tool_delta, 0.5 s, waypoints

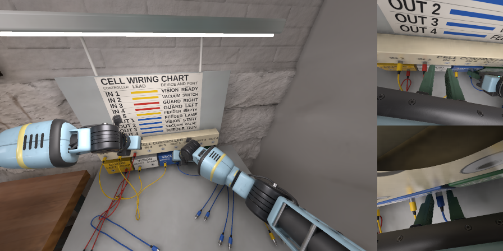R -60 578 482, -34 85 41, 94 29 17, 26. L -233 386 409, 0 74 67, 100 -1 1, 21. Base. Head 0 34. Camera 642, 0 56 83, 100 0 0

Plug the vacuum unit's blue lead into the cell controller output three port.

R476539443506494484501 L500500501500500500500
